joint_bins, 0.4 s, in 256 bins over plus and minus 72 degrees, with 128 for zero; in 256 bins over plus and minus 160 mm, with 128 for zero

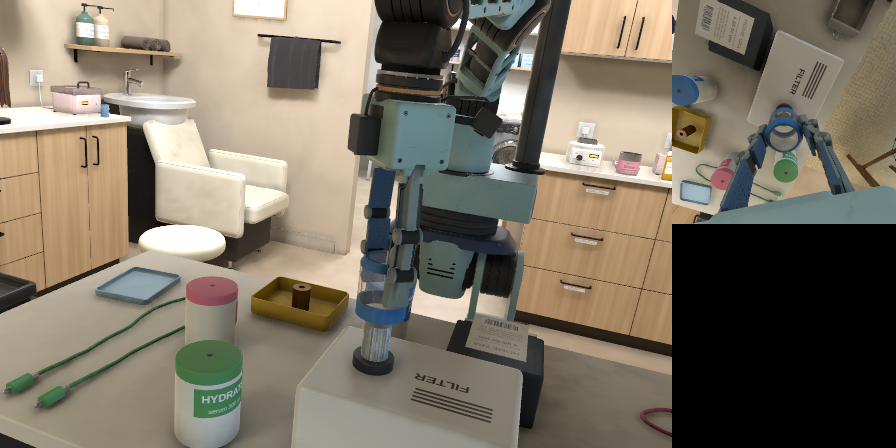R joints -16 62 -40 45 -145 -82 -139, 697 23 1064, -1 0 -100, 79 61 -1, 52. Torso joints 446. Base. Camera 1230 146 1275, -91 -31 -28, -35 93 9

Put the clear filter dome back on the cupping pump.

127 131 129 134 129 136 125 80 128 128 128 128
